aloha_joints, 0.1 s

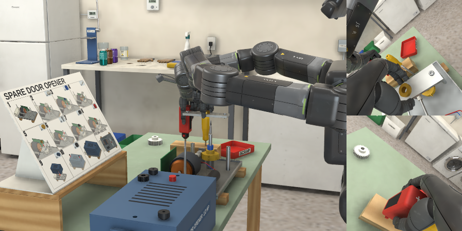R joints 104 28 -123 49 -99 86 -69, 631 -403 170, 3 2 -100, 1 -100 -2, 42, tips 15 17 125, 24 74 126, 6 74 126, -11 43 56, -22 42 51. L joints 98 -4 -85 58 110 -64 -31, 489 -185 253, 1 0 -100, 0 100 0, 34, tips 15 -22 124, 24 -71 125, 7 -71 125, -10 -43 56, -22 -42 51. Torso joints 299. Base. Camera 12 1463 630, 33 -92 -22, -94 -34 0
[1.704, -0.070, -1.484, 1.017, 1.921, -1.112, -0.535, 0.35, 0.015, -0.022, 0.124, 0.024, -0.071, 0.125, 0.007, -0.071, 0.125, -0.010, -0.043, 0.056, -0.022, -0.042, 0.051, 1.810, 0.481, -2.150, 0.853, -1.724, 1.503, -1.212, 0.43, 0.015, 0.017, 0.125, 0.024, 0.074, 0.126, 0.006, 0.074, 0.126, -0.011, 0.043, 0.056, -0.022, 0.042, 0.051, 0.299, 0.000, 0.000, 0.000]

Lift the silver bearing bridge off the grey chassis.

[1.700, 0.078, -1.447, 1.129, 1.926, -1.162, -0.556, 0.20, 0.020, -0.057, 0.111, 0.021, -0.053, 0.120, 0.006, -0.053, 0.118, -0.010, -0.042, 0.056, -0.022, -0.041, 0.052, 1.812, 0.486, -2.150, 0.859, -1.724, 1.502, -1.212, 0.59, 0.015, 0.008, 0.125, 0.024, 0.084, 0.126, 0.006, 0.084, 0.126, -0.011, 0.041, 0.060, -0.022, 0.041, 0.052, 0.299, 0.000, 0.000, 0.000]
